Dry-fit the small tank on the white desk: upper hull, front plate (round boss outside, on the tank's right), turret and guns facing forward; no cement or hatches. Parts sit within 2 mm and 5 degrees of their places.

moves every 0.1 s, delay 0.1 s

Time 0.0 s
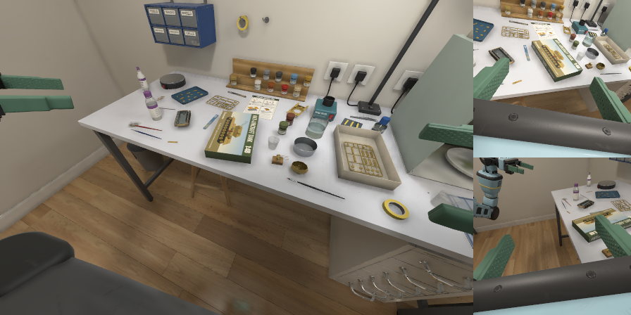C546 R552535281415515550549490586110e618593219 L421536328569532565569495428110e372588262 E516546

hold
B501501500
B504505500
B509511499
B513516499
B517521499
B520525499
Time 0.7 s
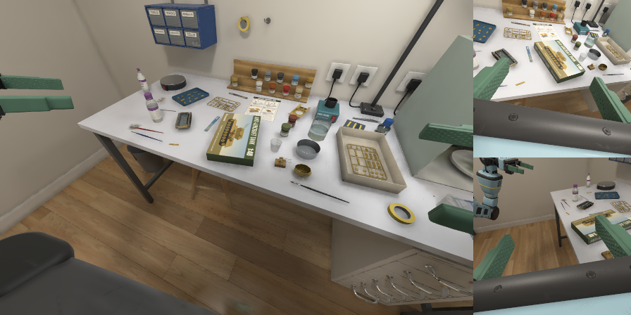C546 R552535281415515550549490586110e618593220 L421536327569532565570495428110e372588262 E516546

B523529499
B526532498
B528534498
B529535498
B529536499
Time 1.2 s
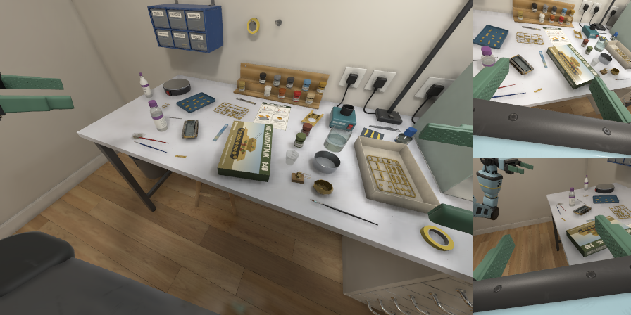C546 R552535281415515550549490586110e618593220 L421536328569532565569495428110e372588262 E516546

B528536498
B528535498
B527533498
B525530499
B522527499
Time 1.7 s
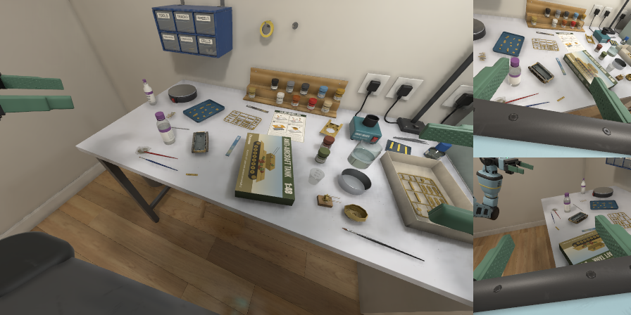C546 R552535281415515550549490586110e618593219 L421536328569532565569495428110e372588262 E516546

B519523499
B515519499
B511514499
B507509499
hold
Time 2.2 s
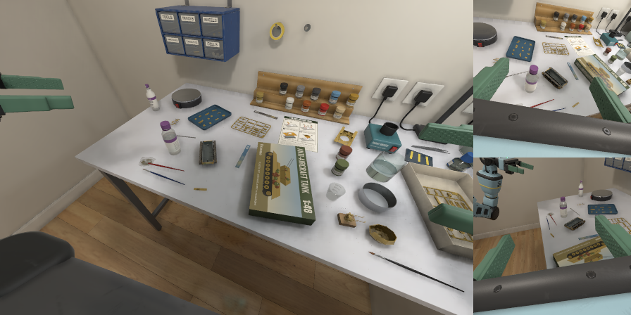C546 R552535281415515550549490586110e618593219 L421536328569532565569495428110e372588261 E516546

hold
hold
hold
hold
hold
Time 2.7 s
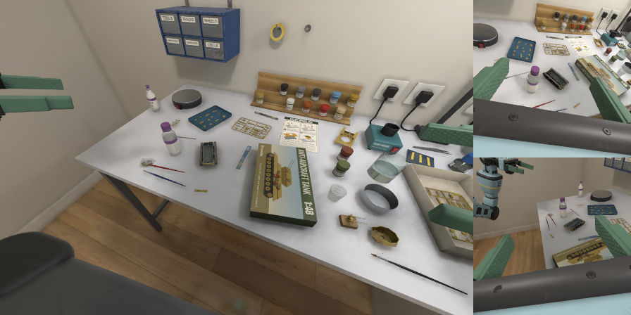C546 R552535281415515550549490586110e618593219 L421536328569532565569495428110e372588262 E516546

hold
R505505509496504501470
R510511521492509503500
R516517534487514505500
R521522544482519506500
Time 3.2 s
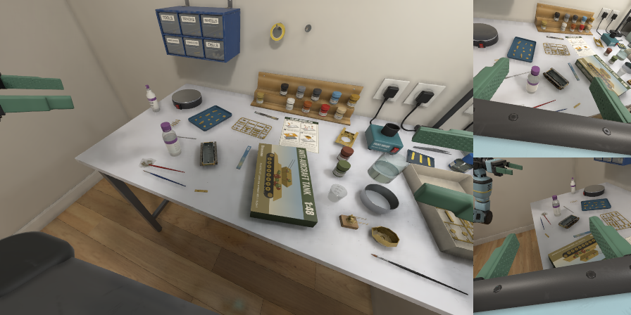C546 R555538287419517556557499582089e618593218 L421536328569532565569495428110e372588262 E516546

R525524550479522505500e506489508
R527524553477523504500e505486518
R528524554476524503500e503482526
R528524553476524503500e500480531
R529524553476524501500e496479536
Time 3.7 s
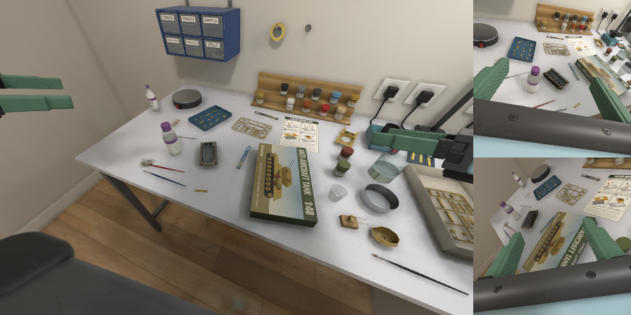C546 R569551315445539574583532545080e621587225 L421536327569532565569495428110e372588262 E516546

R529523552476524499500e491477541
R529523551477525497500
R528524549478526495500
R527527546479526493500
R526529542480526491500
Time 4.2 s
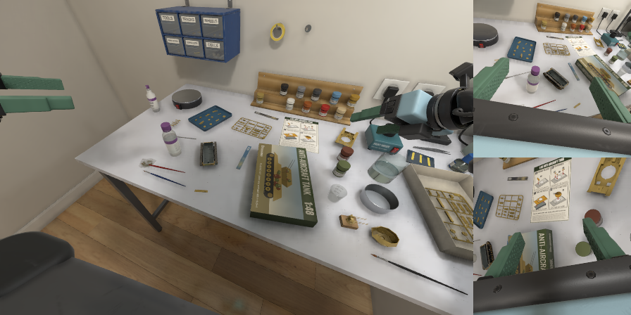C546 R585565343481572567593536488080e615575246 L421536328569532565570495428110e372588262 E516546

R524532537482525489500
R521533531484524488500
R517531524487521488500
R513525518491516490500e477482521
R510518512494511492500e483485515
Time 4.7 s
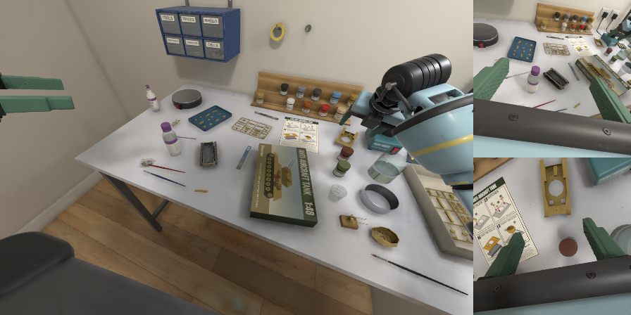C546 R597583360521588542582508443080e600562265 L421536328569532565570495428110e372588262 E516546

R507511508496508495500
R502505504
R500501501500501499500
hold
hold
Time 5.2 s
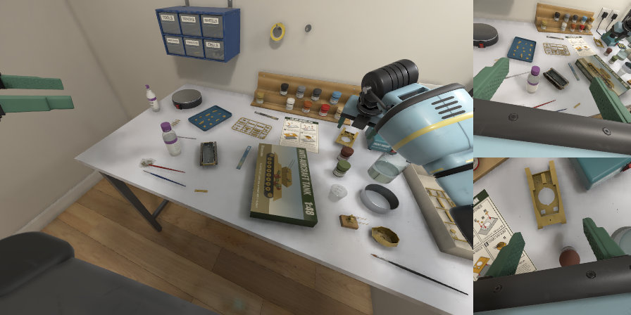C546 R599587363530589536576500435080e594558270 L421536328569532565569495428110e372588262 E516546

R502511505500500500497
R505522510500499500500
R506527512e493499504
R507526512e492497505
R506520510
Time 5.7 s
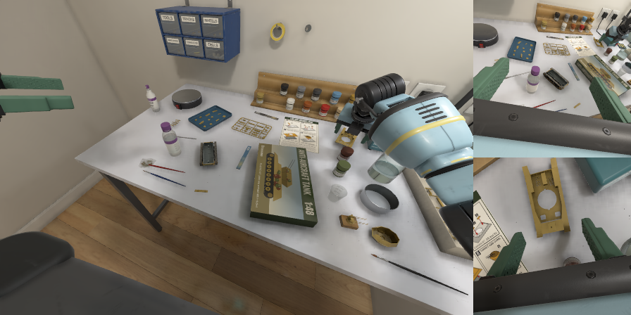C546 R601596367530589536577500436077e592558271 L421536328569532565569495428110e372588262 E516546

R504516507
R503513506
R504513506
R504512506
R503510505
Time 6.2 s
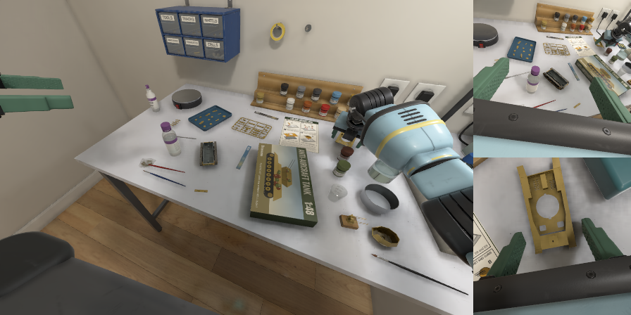C546 R604604371530589536577500436077e586557274 L421536327569532565569495428110e372588262 E516546

R502506502
hold
R501501500
hold
R499500500500499500477
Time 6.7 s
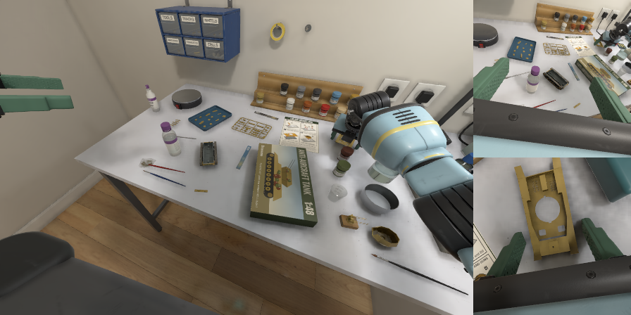C546 R604607372530588536577500436077e583557275 L421536327569532565569495428110e372588262 E516546

hold
hold
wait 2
R501500500500500500495
R501495500
R500486500
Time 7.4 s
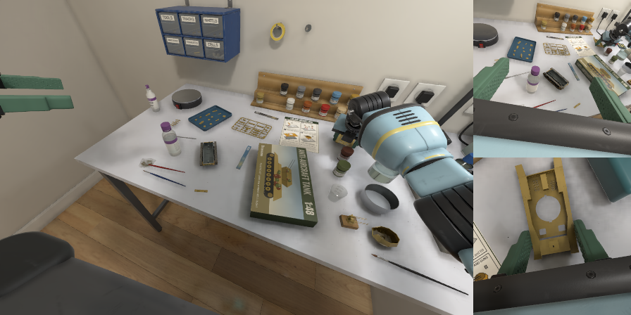C546 R604607372529589536577500437057e584557275 L421536327569532565569495428110e372588262 E516546

R499475500
R500466500
R500466500
R500475500
R500485500
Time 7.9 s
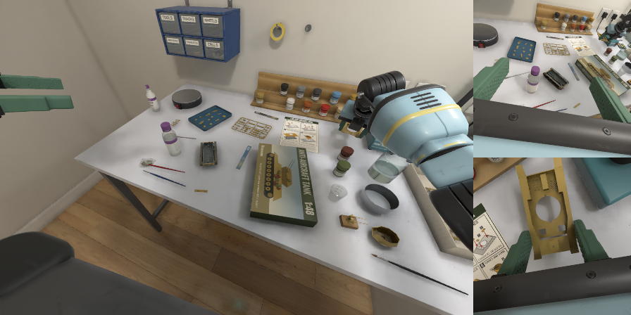C546 R604593372529588536577500437057e586551275 L421536327569532565569495428110e372588262 E516546

hold
R500499500
hold
hold
R494497497500493498500
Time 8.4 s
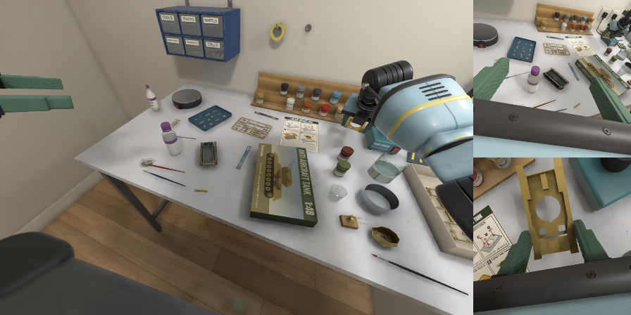C546 R604589372529589536577500437057e586549275 L421536327569532565569495428110e372588262 E516546

R488494493501485496500
R483492488502477495500
R479491485502472494500
R476490484502470493500
R474490484502468491500 L500498500
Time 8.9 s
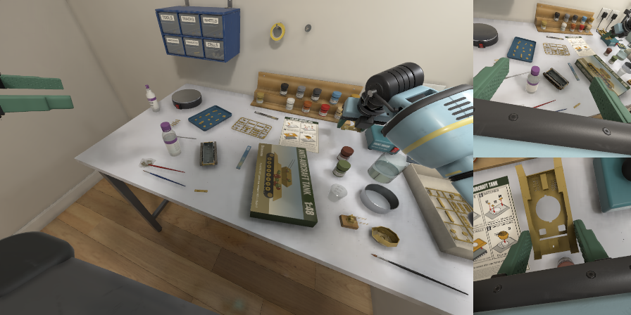C546 R596585366522585548595493469057e599556268 L421536327569532565569495428110e372588262 E516546

R474490484503468490500 L500487500
R475490483504468490500 L501474500498500499460
R475488483505469489500 L509474498490500493460
R474488484506470488500 L518481498480499486460
R474489484507470487500 L524492498474499482471
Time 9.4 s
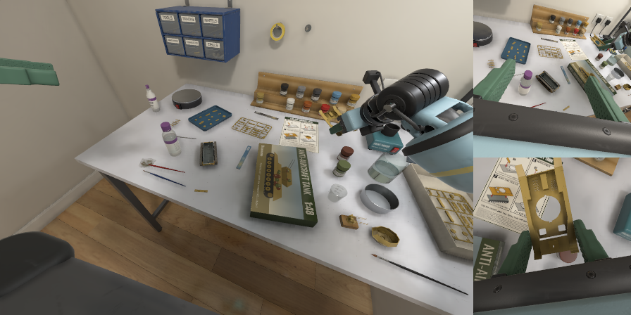C546 R582579357505578562593474525057e611560258 L423527327572534561569482429087e368579265 E516546

R475489483508471487500 L525502498472499481500
R475489483509471487500 L525506497471499482500
R474488483509471486500 L526507497470500484500
R474488483510472486500 L527507496469500486500
R474488482510472486500 L527507496468500487500
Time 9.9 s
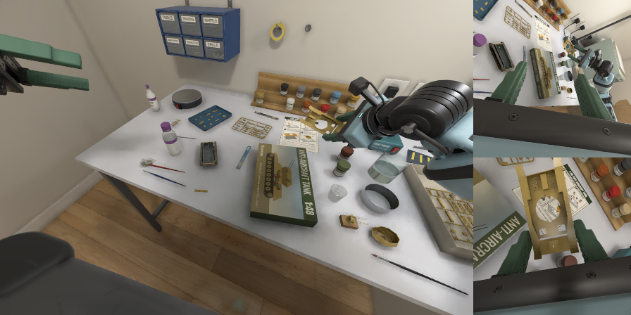C546 R568573348486568572557446562057e618560250 L438528326583538542555429457066e364569266 E516546

R474489481511473486500 L527507496468501488500e495479503
R474489482512473485500 L526507496468502490500e496476505
R476490483512475486500 L525506496469502492500e496471505
R477490484511477487500 L523506497471502494500e500479509
R479490485511479488500 L522506497473501495500e507491516
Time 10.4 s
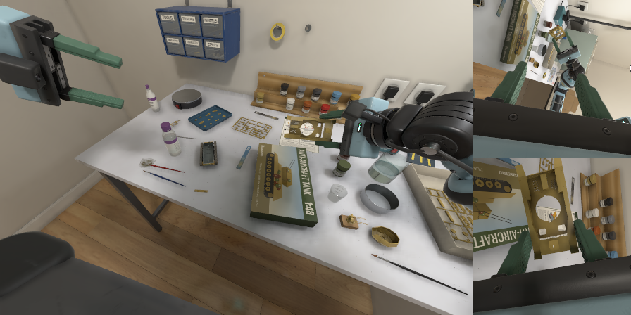C546 R554567338466558574507423563057e623558245 L452532323590540516539408507066e360556267 E516546

R480491485511480489500 L522505497474501497500
R481492485511481489500 L522506497474502499500
R479491484513480488500 L524507497472503501500
R476489482515477486500 L527508496469503503500
R474489481516476485500 L529508496467503507500
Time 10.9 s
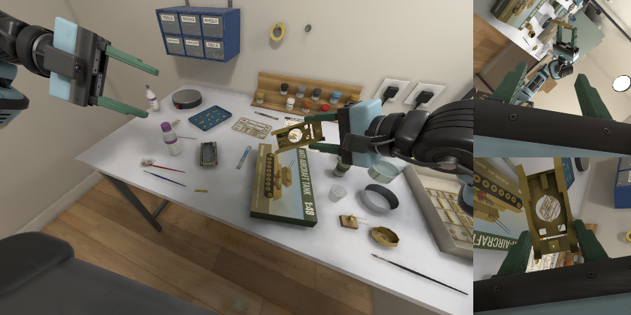C546 R542562329451551570467414539057e625556243 L465535321591540491539424552066e368557280 E516546

R474489480517476486500 L529509495467504510500
R474489479518476487500 L529509495468504512500
R475489479518476487500 L528508496469503513500
R474489479519476487500 L528508496471503516500
R474489480521477488500 L529509496472503519500
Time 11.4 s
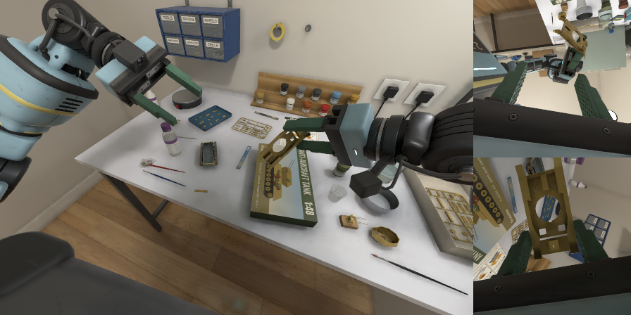C546 R528555318433544560438422488057e625553243 L481540319580543459554476581066e386558298 E516546

R474489479522478489500 L529509495474502522500
R475489479522478489500 L528510494478502524500
R477490481520480490500 L527513490483502521500
R480491483517483492500 L527515486487502516500
R485493487513487494500 L521514485492501510500
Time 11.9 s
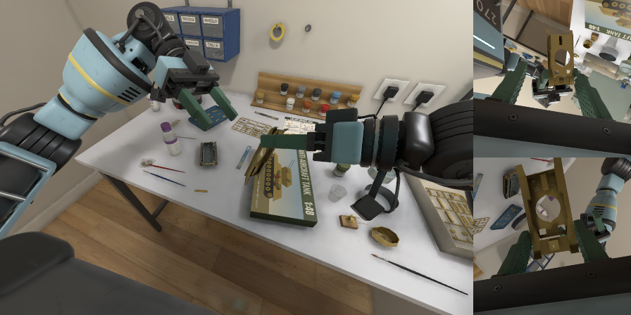C546 R515550307420538546440450437057e623551246 L496546315558550436556533576066e406553310 E516546

R490496492509491496500 L514510487
R495498495e500496501 L507506492
R498499498501499499500
hold
hold
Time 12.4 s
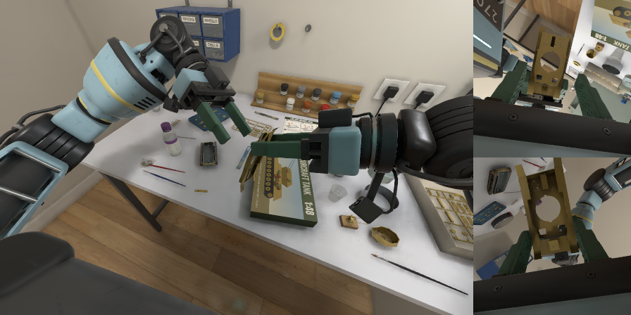C546 R511548304417538541446461425057e622549248 L502550310555550433554539574066e411555311 E516546

L506505492
L512509485501500500500
L512510484
L510508487
L508507490
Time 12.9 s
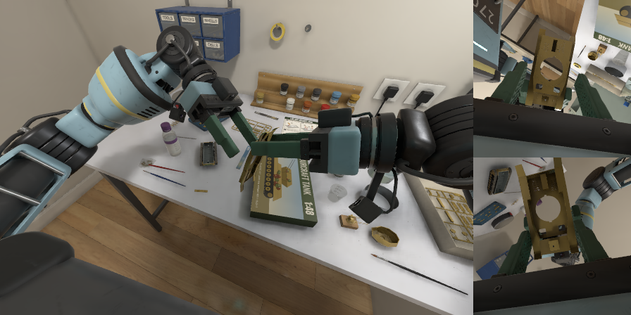C546 R511548304417538541446461426057e622549248 L506553304555551434554539575066e411557311 E516546

L507507492
L504504495
L502501498
hold
L500500500500500501479
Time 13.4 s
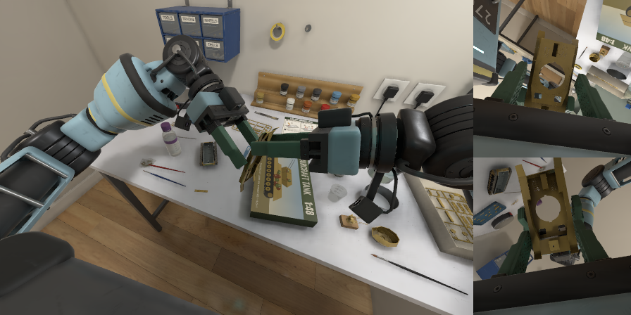C546 R511548304417538541446461426057e622549248 L508555301555550434554539575066e412558311 E516546

hold
hold
hold
R500500500500500500521
L500500500500500500495
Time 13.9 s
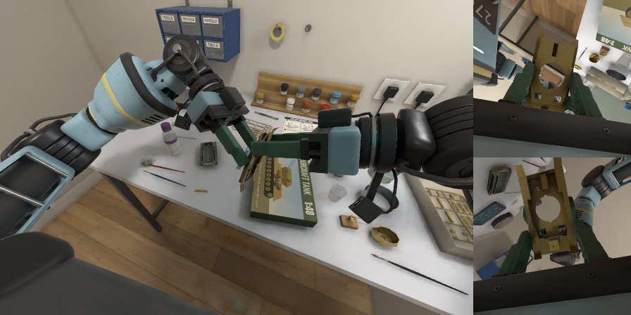C546 R511548304417538541446461426057e622549248 L508555301555551434554539575048e412558311 E516546

hold
hold
R501500500
R508497497
R515493493
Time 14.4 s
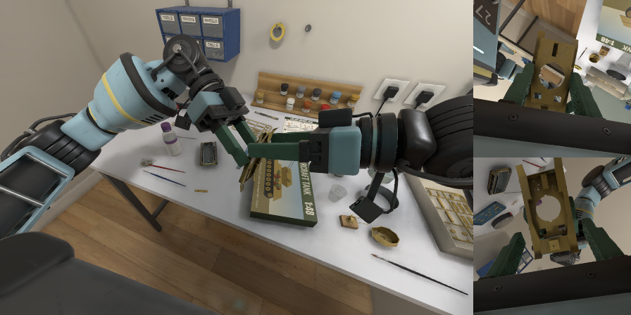C546 R511548304417538541446461426078e622549248 L508556301555551434554539575048e412558311 E516546

R519491490 L500500500
R519492490
R515493492
R510495495
R505498498
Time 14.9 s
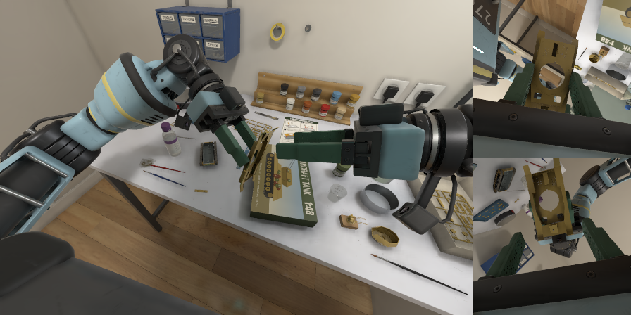C546 R520544299417538541446461426078e628548240 L508556301555551434554539575048e412558311 E516546

hold
R500500500
hold
R502499499 L499501501501500500500
R511496495 L496506506507502501500
R523493491499501500500 L492512512515504502500
